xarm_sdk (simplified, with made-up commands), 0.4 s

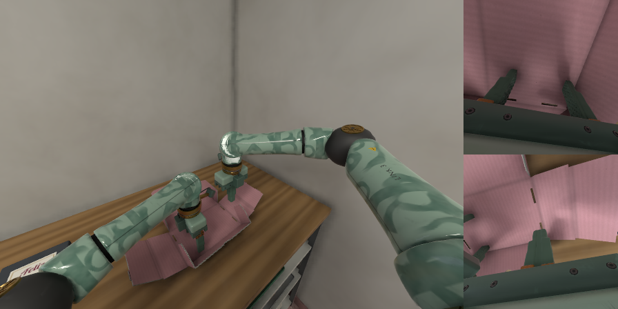R 561 -249 92, 2 0 -100, 22 -98 0, 0. L 527 -94 15, 0 0 -100, -98 -17 0, 75. Base. Camera 174 -43 484, 79 -42 -44, -47 -88 0
right.set_servo_cartesian([560.6, -249.0, 92.4, 179.9, -1.2, 12.5])
right.set_gripper_position(0)
left.set_servo_cartesian([526.9, -93.7, 14.9, 179.9, 0.3, -80.1])
left.set_gripper_position(582)
base.move(0.0, 0.0, 0.0)

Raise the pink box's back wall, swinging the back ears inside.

right.set_servo_cartesian([644.7, -230.7, 109.3, 179.9, -6.1, 12.6])
left.set_servo_cartesian([526.3, -93.5, 7.5, 178.9, 0.4, -80.1])
left.set_gripper_position(581)
base.move(0.2, 0.0, 0.0)
